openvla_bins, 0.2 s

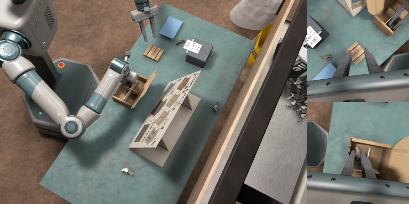R -125 -112 1706, 11 19 98, 90 40 -18, 19. L -17 -337 1679, 19 72 67, -89 41 -19, 40. Base. Camera 1539, 1 -41 -91

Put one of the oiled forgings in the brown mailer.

128 128 129 128 128 128 21 128 128 128 128 128 128 79 128 128 128
